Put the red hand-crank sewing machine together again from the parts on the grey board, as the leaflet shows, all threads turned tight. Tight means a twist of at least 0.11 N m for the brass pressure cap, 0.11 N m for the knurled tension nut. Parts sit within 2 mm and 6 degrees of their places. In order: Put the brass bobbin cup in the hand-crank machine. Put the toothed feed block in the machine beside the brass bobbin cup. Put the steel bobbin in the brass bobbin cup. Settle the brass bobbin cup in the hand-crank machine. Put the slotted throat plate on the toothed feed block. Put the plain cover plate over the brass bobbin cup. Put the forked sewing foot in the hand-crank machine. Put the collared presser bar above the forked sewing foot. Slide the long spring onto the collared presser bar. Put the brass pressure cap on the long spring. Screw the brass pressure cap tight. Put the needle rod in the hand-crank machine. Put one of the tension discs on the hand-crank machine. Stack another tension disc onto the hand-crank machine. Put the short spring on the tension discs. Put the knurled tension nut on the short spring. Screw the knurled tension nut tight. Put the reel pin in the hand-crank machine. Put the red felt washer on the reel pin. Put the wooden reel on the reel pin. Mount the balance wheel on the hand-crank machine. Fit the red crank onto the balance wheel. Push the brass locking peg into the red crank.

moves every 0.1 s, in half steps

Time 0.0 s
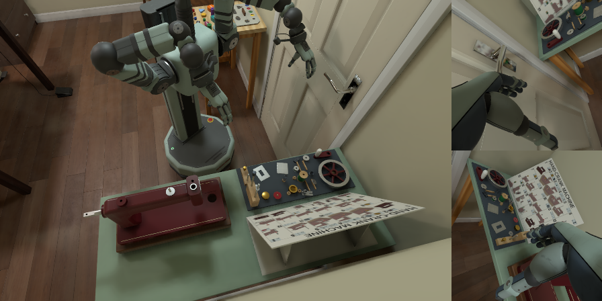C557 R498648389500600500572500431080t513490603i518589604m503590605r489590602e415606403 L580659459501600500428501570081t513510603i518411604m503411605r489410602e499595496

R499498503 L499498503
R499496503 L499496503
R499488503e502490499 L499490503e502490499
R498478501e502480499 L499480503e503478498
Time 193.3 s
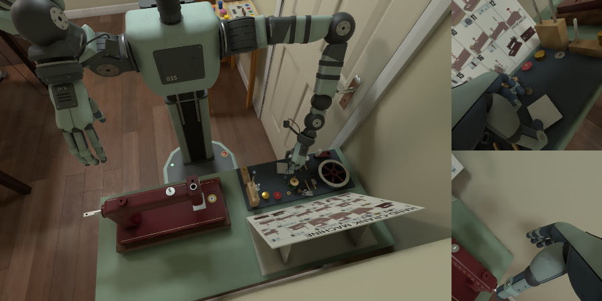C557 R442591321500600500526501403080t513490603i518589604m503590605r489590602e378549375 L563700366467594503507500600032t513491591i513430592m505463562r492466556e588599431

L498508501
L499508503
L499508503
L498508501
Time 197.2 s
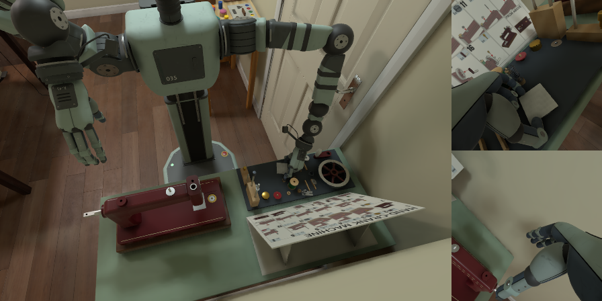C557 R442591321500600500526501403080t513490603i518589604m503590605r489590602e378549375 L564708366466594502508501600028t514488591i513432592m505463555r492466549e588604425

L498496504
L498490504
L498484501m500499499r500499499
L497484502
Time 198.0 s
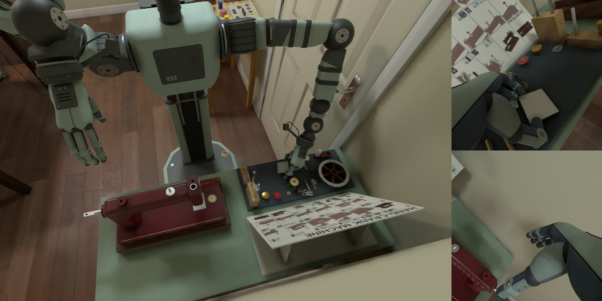C557 R442591321500600500526501403080t513490603i518589604m503590605r489590602e378549375 L564705366466594502508500600028t513488591i513432592m505462553r492464548e588602428

hold
hold
L493498500
L488500501
L488502501
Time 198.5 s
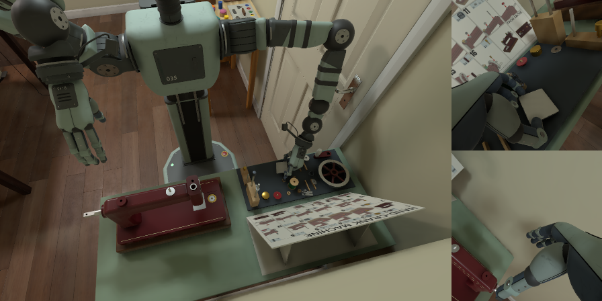C557 R442591321500600500526501403080t513490603i518589604m503590605r489590602e378549375 L562705366466594502508501600028t513488591i513432592m505462553r492464548e588602428

L488502501
L487502502
L487502502
L487502502
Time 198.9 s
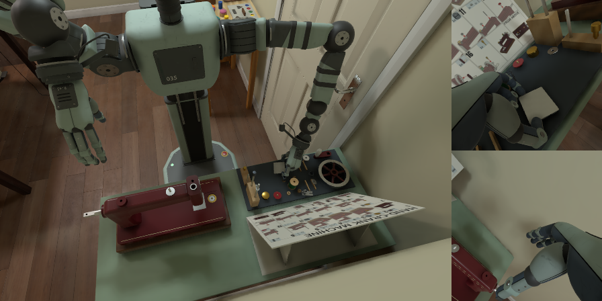C557 R442591321500600500526501403080t513490603i518589604m503590605r489590602e378549375 L560706366466594502508500600028t513488591i513432592m505462553r492464548e588602427

L488502501
L490504499
L491506501
L494506502
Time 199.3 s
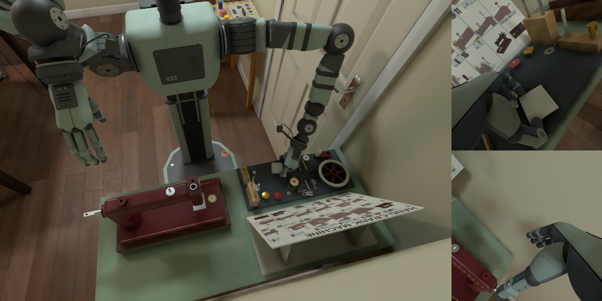C557 R442591321500600500526501403080t513490603i518589604m503590605r489590602e378549375 L558707366466594502508500600028t513488591i513432592m505462553r492464548e588603425

L497504502
L498502501
L498502501
hold
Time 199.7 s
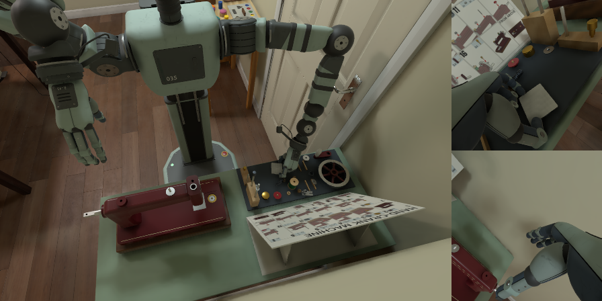C557 R442591321500600500526500403080t513490603i518589604m503590605r489590602e378549375 L558708366466594502508501600028t513488591i513432592m505462553r492464548e588604424

hold
L498498501
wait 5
Lt500496499i500504499
Lt500499500i500501500
Lt500501500i500499500
L499498503t499501500
Lt499502500i500498500
Lt500502500m500501503r500501503
Lt500502500m500500505r500501504
Lm500500505r500501505
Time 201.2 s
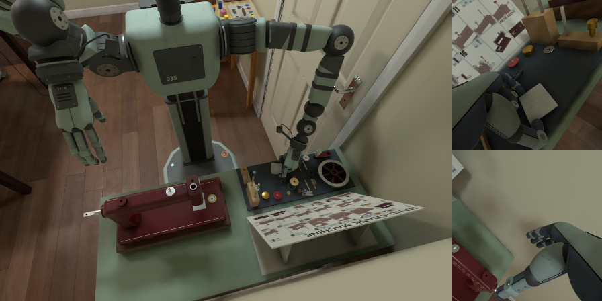C557 R442591321500600500526501403080t513490603i518589604m503590605r489590602e378549375 L558708366466594502508501600031t513491591i513430592m505463555r492465550e588604424

Lm500500505r500501504
Lm500500504r500501504
L498496501m500501504
L497490502
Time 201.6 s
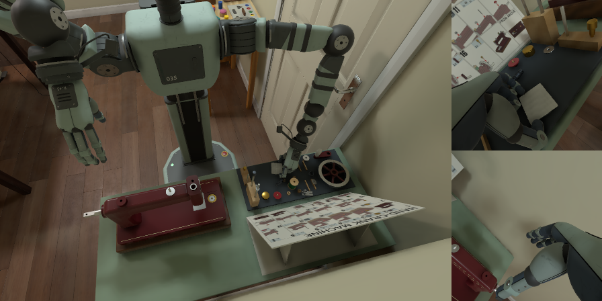C557 R442591321500600500526501403080t513490603i518589604m503590605r489590602e378549375 L558708366466594502508501600032t513491591i513430592m505463561r492466555e588604424

L494486502
L488486501
L485490503
L482494502
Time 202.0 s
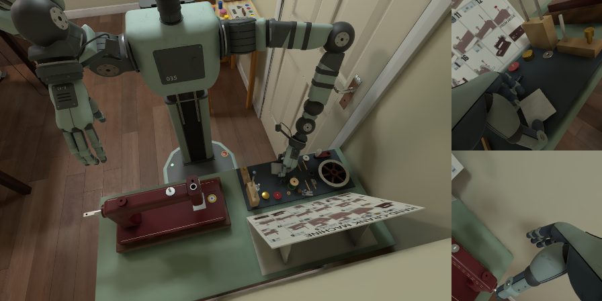C557 R442591321500600500526501403080t513490603i518589604m503590605r489590602e378549375 L556706366466594502508501600032t513491591i513430592m505464562r492466555e588602425

L486494500500498500500
L491496501
hold
hold
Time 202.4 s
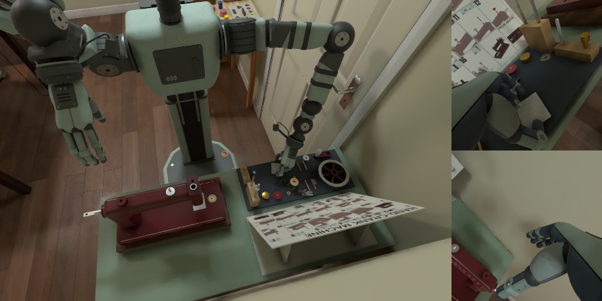C557 R442591321500600500526501403080t513490603i518589604m503590605r489590602e378549375 L554705366466594502507500600032t513491591i513430592m505464562r492466555e588602425

hold
L498502501
L498506501
L501508502499500498500
L501510502
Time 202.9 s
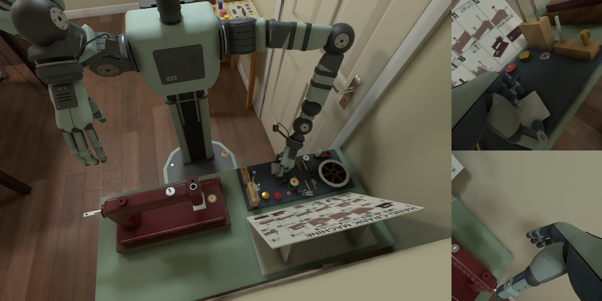C557 R442591321500600500526501403080t513490603i518589604m503590605r489590602e378549375 L555707366467594502507501600032t513491591i513430592m505464562r492466555e588603424

L498508501
L498506501
hold
L498502501
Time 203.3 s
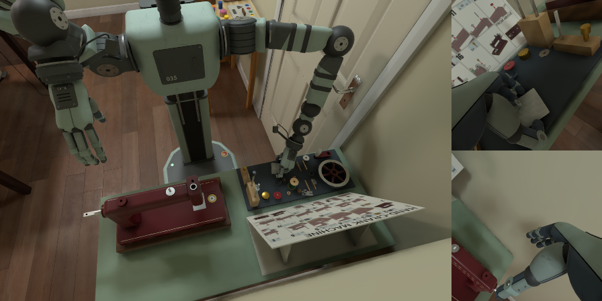C557 R442591321500600500526501403080t513490603i518589604m503590605r489590602e378549375 L555708366467594502507501600032t513491591i513430592m505464562r492466555e588604423

L498498501
hold
hold
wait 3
Lt500497500i500503500
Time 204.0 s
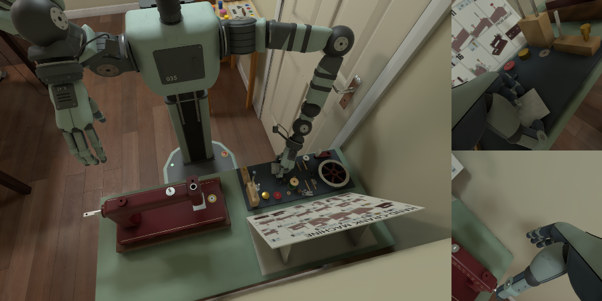C557 R442591321500600500526501403080t513490603i518589604m503590605r489590602e378549375 L555708366467594502507501600032t513491591i513430592m505464562r492466555e588604423

Lt500495500i500505500
hold
Li500501500
Lt501500500i500503499
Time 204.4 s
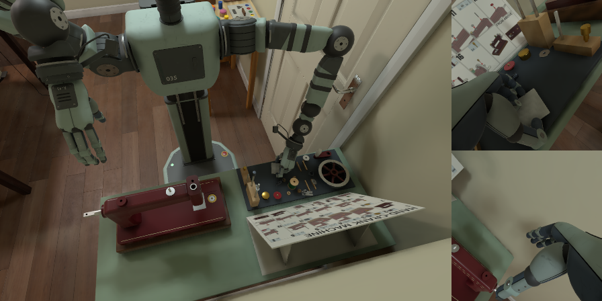C557 R442591321500600500526501403080t513490603i518589604m503590605r489590602e378549375 L555708366467594502507501600028t513489591i513432592m505464562r492466555e588604423

L498500501t501497500i501505499m500500498r500500498
Lt500496499i501507498m500500497
Lr500500497
L498500504t500493498i501508498m500500497
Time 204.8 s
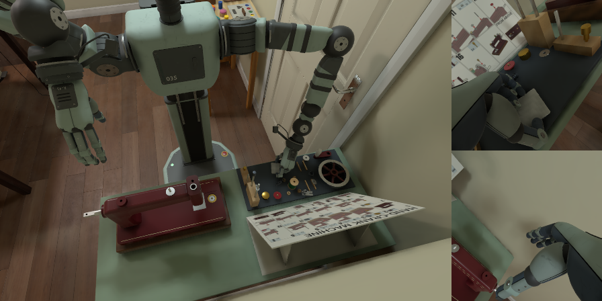C557 R442591321500600500526501403080t513490603i518589604m503590605r489590602e378549375 L555708366467594502507501600028t513489591i513433592m505464559r492466553e588604423

Lm500500497r500500498
Lr500500498
L498500501
Lt499494498m500500497r500500498
hold
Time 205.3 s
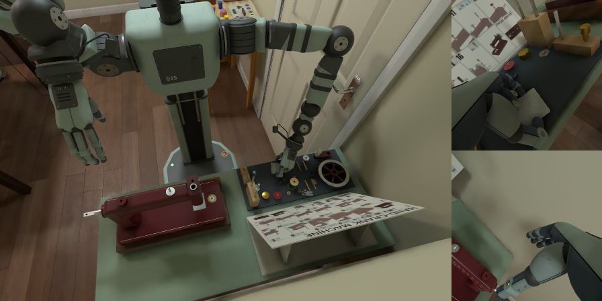C557 R442591321500600500526500403080t513490603i518589604m503590605r489590602e378549375 L555708366467594501507501600028t514488591i513432592m505464556r492466550e588604423

Lr500499498
hold
Lt498495498m500499499r500499498
L498494501
L498482501
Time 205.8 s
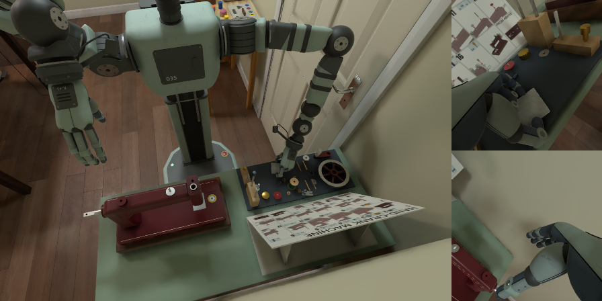C557 R442591321500600500526501403080t513490603i518589604m503590605r489590602e378549375 L555708366467594502507501600028t513488591i513432592m505463553r492465548e588604423

L497462499
L494444499r500499499
L487430499
L479416494500502500500
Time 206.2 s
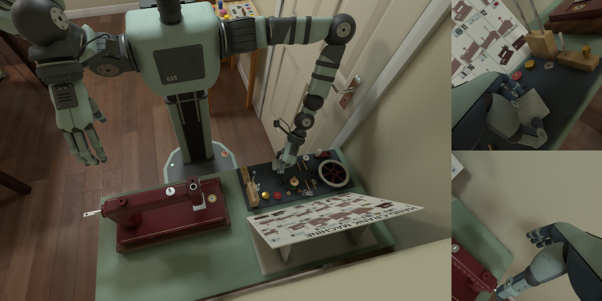C557 R442591321500600500526501403080t513490603i518589604m503590605r489590602e378549375 L554697366467594501507501600028t513488591i513432592m505463553r492464547e588597430

L471408488
L462404482
L452408479
L445414474
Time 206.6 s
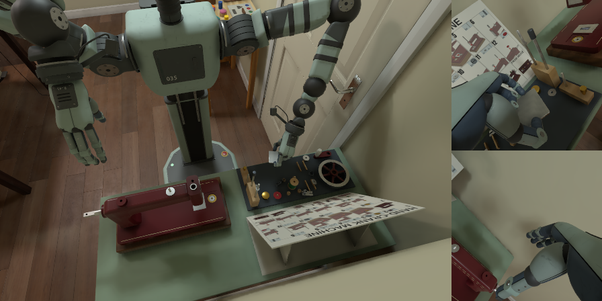C557 R442591321500600500526501403080t513490603i518589604m503590605r489590602e378549375 L546677362467594502508501600028t513488591i513432592m505463553r492464547e584582431

L435420471
L428430468
L425442466
L421456464500498500500
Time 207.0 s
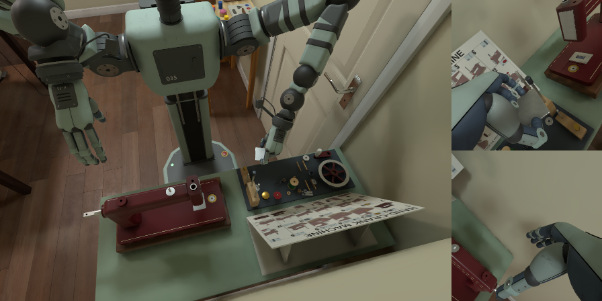C557 R442591321500600500526500403080t513490603i518589604m503590605r489590602e378549375 L531662355467594502508501600028t513488591i513432592m505463553r492464547e577569422

L421474464500496500500
L423494467498492501500
L430518470498488501500
L436542468501484502500
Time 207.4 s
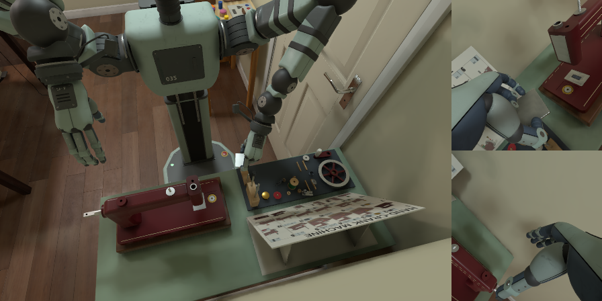C557 R442591321500600500526500403080t513490603i518589604m503590605r489590602e378549375 L514660346467594500502501600028t513488591i513432592m505463553r492464546e566563403

L439562466501482502500
L443572466498482501500
L446578466498480501500
L451576466500480500500e429568415
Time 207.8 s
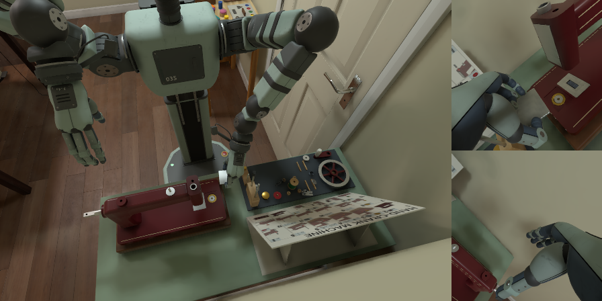C557 R442591320500600501526501403080t513490603i518589604m503590605r489590602e378549375 L501676338467594495487501599028t513488591i513432592m505463553r492464546e550572379

L453572466500484500500e435570431
L460564469498488501500
L469552475498490501500
L478538481
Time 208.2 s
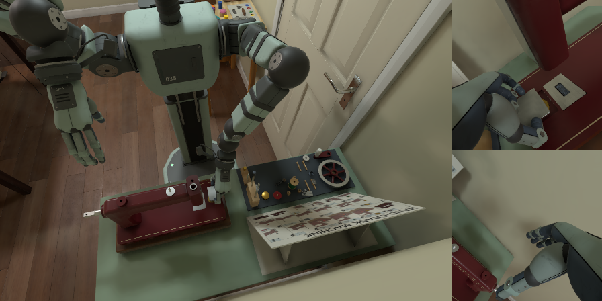C557 R442591320500600500526501403080t513490603i518589604m503590605r489590602e378549375 L492691330467594492477501597028t513488591i513432592m505463553r492464546e538586367

L485522488500498500500
L495508496
hold
hold
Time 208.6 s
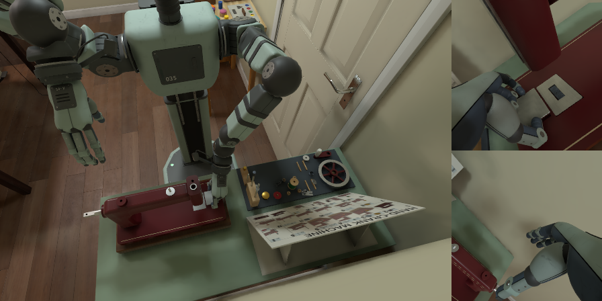C557 R442591321500600500526501403080t513490603i518589604m503590605r489590602e378549375 L490694328467594492476500597028t513488591i513432592m505463553r492464546e535589365

hold
hold
L504500502
hold
hold
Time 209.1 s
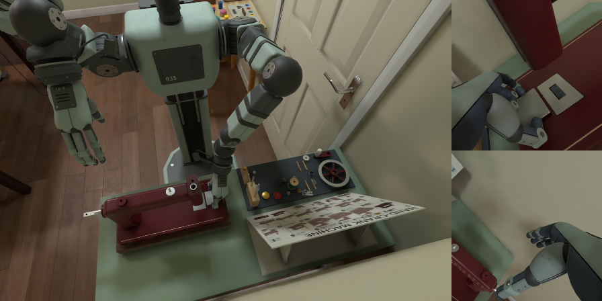C557 R442591320500600501526501403080t513490603i518589604m503590605r489590602e378549375 L490694328467594491476500597028t513488591i513432592m505463553r492464546e536589365

hold
L501500502499500498500
L504504502
L502506503499500498500
L501506502
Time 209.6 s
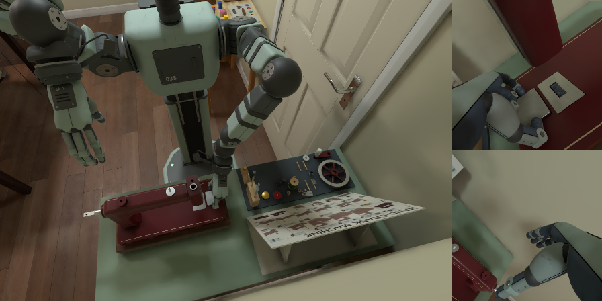C557 R442591321500600500526501403080t513490603i518589604m503590605r489590602e378549375 L491695329468594491476501597028t513488591i513432592m505463553r492464546e535590365

L500504500
L501504502
hold
L501502502
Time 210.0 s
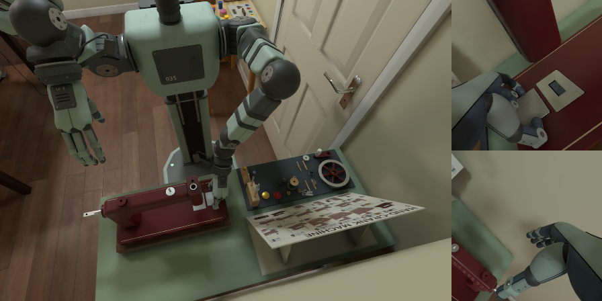C557 R442591321500600500526501403080t513490603i518589604m503590605r489590602e378549375 L491696328468594491476501597028t513488591i513432592m505463553r492464546e535591365

L501502502t498495499
L501498502
hold
hold
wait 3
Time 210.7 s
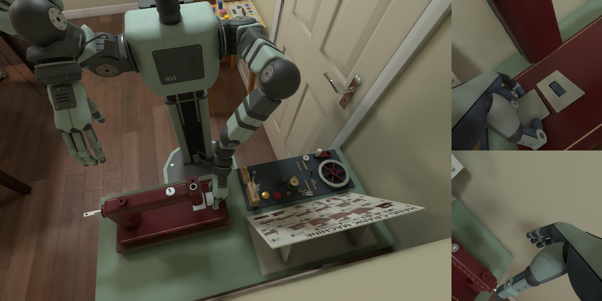C557 R442591321500600501526501403080t513490603i518589604m503590605r489590602e378549375 L491696328468594491476501597029t512489591i513433592m505463553r492464546e535591365

L499500503500496500500
L499500503500494500500
hold
hold
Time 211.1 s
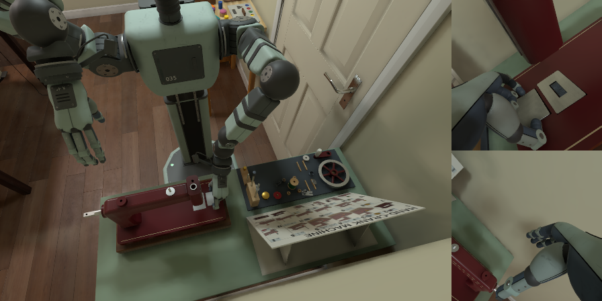C557 R442591321500600500526501403080t513490603i518589604m503590605r489590602e378549375 L491696328468594490474501597029t511489591i513433592m505463553r492464546e534591364

L498500501500498500500
hold
L498500501
hold
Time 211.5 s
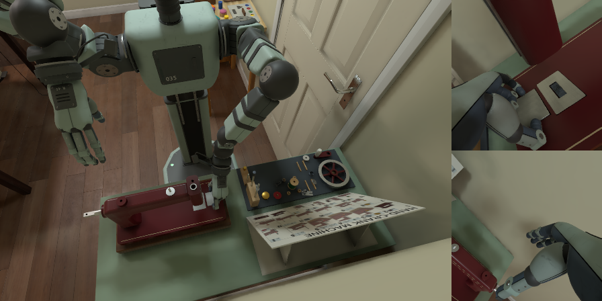C557 R442591321500600500526501403080t513490603i518589604m503590605r489590602e378549375 L490696328468594490473501596029t511489591i513433592m505463553r492464546e534591364

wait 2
Lt501497499i501504499
Lt501500500i500501500
Lt500501500i500499500
hold
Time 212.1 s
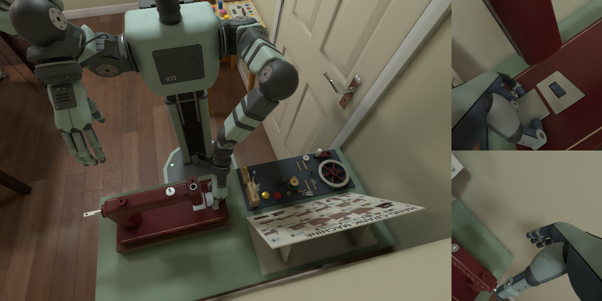C557 R442591321500600501526501403080t513490603i518589604m503590605r489590602e378549375 L490696328468594490473501596029t512489591i513432592m505463553r492464546e534591364

Lt499502500i500498500
Lt499503501
Lt499503501i500498500
Lt499503501
L499494503t499504501
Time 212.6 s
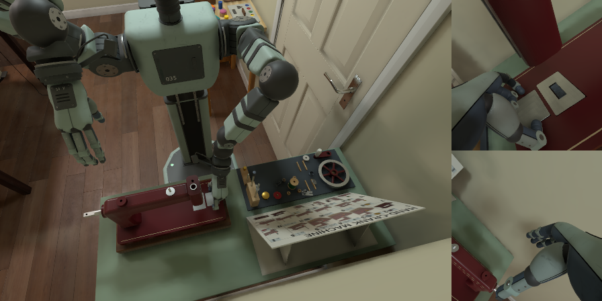C557 R442591321500600500526501403080t513490603i518589604m503590605r489590602e378549375 L490696328468594490473501596032t511491591i513430592m505463553r492464546e534591364

L501486504
L501476502t500502500m500500502r500501502
L501468502t501499499m500500505r500501504
L501474502t502498499r500502506
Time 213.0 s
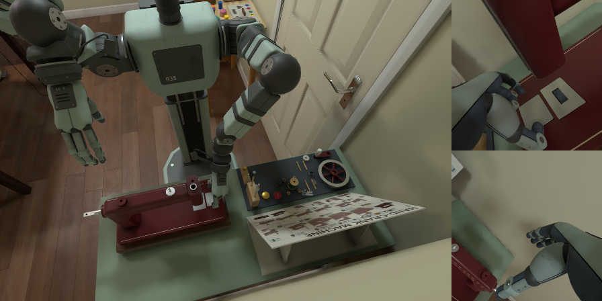C557 R442591321500600500526501403080t513490603i518589604m503590605r489590602e378549375 L490691328468594490473501596034t511493592i513430592m505463556r492465549e534587365

L501486502m500500505r500502505
Lm500500504r500501505
Lm500501504r500500503
hold
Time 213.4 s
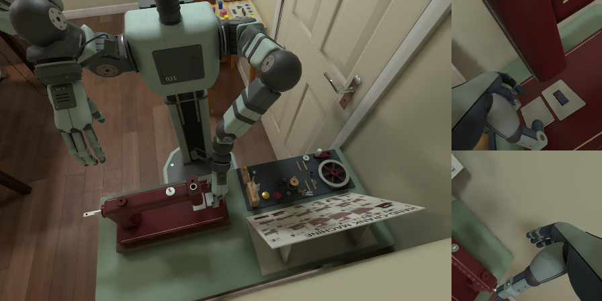C557 R442591320500600501526501403080t513490603i518589604m503590605r489590602e378549375 L490690328468594490473501596032t512491591i513430592m505464562r492466555e534586366

Lt500500501i499500501
Lt502503506i499495507
Lt502509511i499488512
Lt501515511i500485510
Lt500516506i501488505r500500501
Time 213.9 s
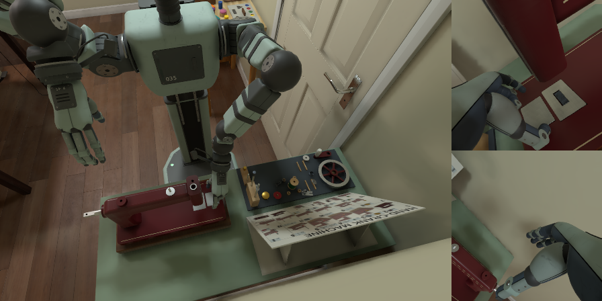C557 R442591321500600500526501403080t513490603i518589604m503590605r489590602e378549375 L490690328468594490473501596046t514500602i512418603m505464562r492466555e534586366

Lt500511502
Lt499505500i501498500
hold
hold
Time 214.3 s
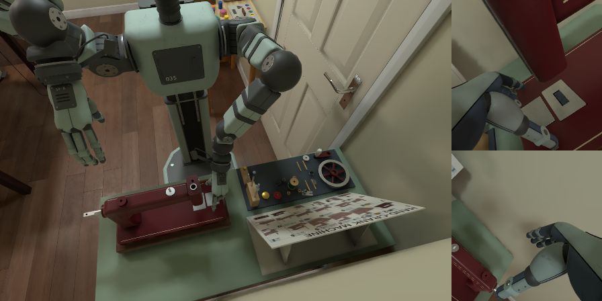C557 R442591321500600500526501403080t513490603i518589604m503590605r489590602e378549375 L490690328468594490473501596060t513510603i513412604m505464562r492466556e534586366

L506478506t500497501i500502501
L514454507t500493501i500506501
L526438509t500490501i500509501
L534426511t499489500i499511500
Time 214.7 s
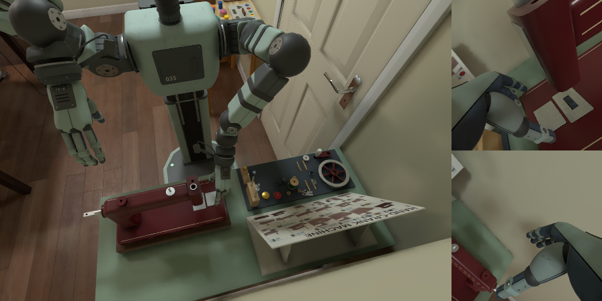C557 R442591320500600501526501403080t513490603i518589604m503590605r489590602e378549375 L494679329468594490473501596048t513502605i513419605m505464562r492466556e538578370

L545418511t499489500i499510500
L555414511499500498500t500489500i500510500
L561416512499506498500t500489500i500511500
L565422514499512496500t500488500i500511500e574460590
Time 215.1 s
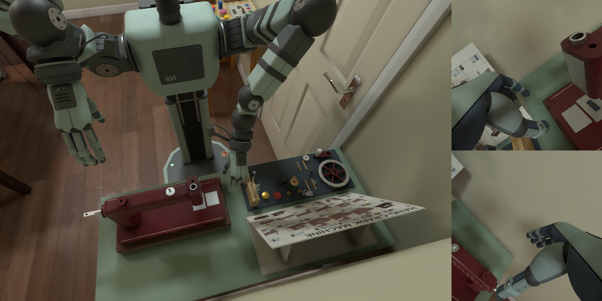C557 R442591321500600501526501403080t513490603i518589604m503590605r489590602e378549375 L507661331469595490476502597029t513489605i513432605m505464562r492466556e549564385

L572426514500516493500t500490500i500512500e573472595
L578432516499520491500t500491500i500510500e568482599
L584442518498522489500t500493500i500505500e567498600
L588454521499524488500t500497500i500504500
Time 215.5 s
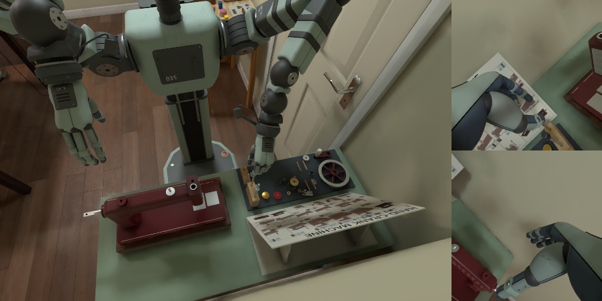C557 R442591321500600500526501403080t513490603i518589604m503590605r489590602e378549375 L525647335475597494491504600014t513479605i513442605m505464562r492466556e565560407

L592470523499526488500t500501500i500501500
L594488526499528488500t501496499i501506499m500500499r500500499
L592512530498530487500t500499500i500501500m500499500
L588532531498530487500t500497500i500502500
